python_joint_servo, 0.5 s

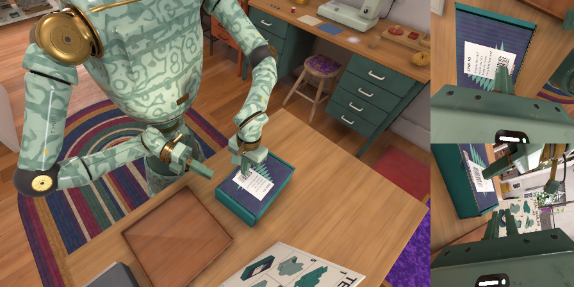R joints 29 50 -89 124 -34 -80 36, 390 -147 140, 95 22 -20, 21 -1 98, 14. L joints 60 4 -75 79 83 -104 10, 459 -48 106, 10 -10 -99, -99 3 -11, 0. Torso joints 393. Base. Camera 630 -404 746, -39 47 -79, 77 63 0
right.servo_j([0.510, 0.869, -1.552, 2.166, -0.589, -1.398, 0.637])
right.gripper.move(0.014)
left.servo_j([1.055, 0.068, -1.309, 1.377, 1.456, -1.814, 0.169])
left.gripper.move(0.000)
torso.move(0.393)
base.move(0.000, 0.000, 0.000)

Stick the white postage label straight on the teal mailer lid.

right.servo_j([0.510, 0.870, -1.551, 2.167, -0.588, -1.397, 0.636])
right.gripper.move(0.060)
left.servo_j([1.145, 0.197, -1.263, 1.541, 1.633, -1.946, 0.244])
left.gripper.move(0.060)
